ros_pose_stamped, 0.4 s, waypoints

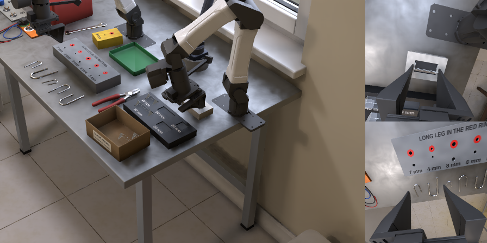R 397 -296 123, 4 1 -100, -2 100 1, 75. L 168 215 40, -25 0 -97, 0 100 0, 55. Camera 1211 1417 1252, -49 -60 -63, -78 62 2
right_pose: {position: {x: 0.3970, y: -0.2956, z: 0.1232}, orientation: {x: -0.012, y: 1.000, z: 0.005, w: 0.021}}
right_gripper: {position: 0.0750}
left_pose: {position: {x: 0.1676, y: 0.2152, z: 0.0404}, orientation: {x: -0.001, y: -0.992, z: 0.000, w: 0.126}}
left_gripper: {position: 0.0555}

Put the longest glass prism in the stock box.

left_pose: {position: {x: 0.1660, y: 0.2159, z: 0.0432}, orientation: {x: 0.000, y: -0.992, z: 0.000, w: 0.126}}
left_gripper: {position: 0.0640}
